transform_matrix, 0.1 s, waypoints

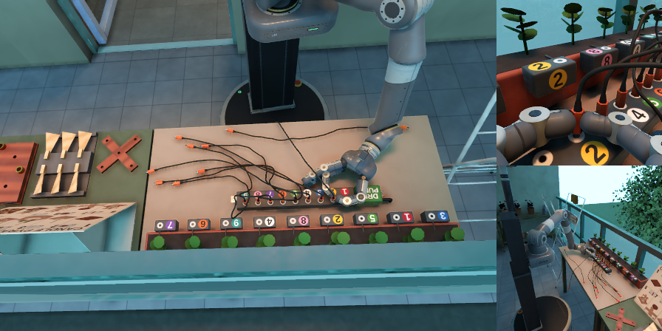R 671 66 52, 66 -74 -16, -75 -66 -5, 3, tips 0 -16 158, 30 94 177, 0 11 160, -30 94 177. Base. Camera 961 -172 1009, -42 0 -91, 13 99 -7
matrix: 0.075 -0.751 0.656 0.671 -0.154 -0.659 -0.736 0.066 0.985 -0.046 -0.165 0.052; gripper: 0.003; thumb: 0.000 -0.016 0.158; index: 0.030 0.094 0.177; middle: 0.000 0.011 0.160; ring: -0.030 0.094 0.177
base: 0.000 0.000 0.000

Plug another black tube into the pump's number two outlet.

matrix: 0.085 -0.750 0.656 0.671 -0.162 -0.660 -0.733 0.066 0.983 -0.044 -0.178 0.050; gripper: 0.000; thumb: 0.000 -0.002 0.150; middle: 0.000 -0.011 0.146; ring: -0.030 0.093 0.176
